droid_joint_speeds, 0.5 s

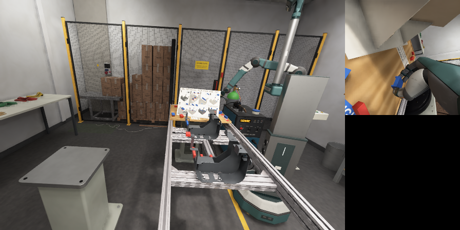R joints -77 71 79 -15 -40, 222 662 91, 43 14 -89, -31 95 0, 27, tips 15 25 124, 21 66 125, 4 68 126. Torso joints 937. Base. Camera -1478 649 517, 91 26 -34, 29 -95 5

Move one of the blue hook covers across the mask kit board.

[-0.01, 0.21, -0.14, -0.09, -0.04, 0.87, 0.000, 0.000, 0.000, 0.000, 0.000, 0.000, 0.000, 0.000, 0.000, 0.000, 0.000, 0.000, 0.000]
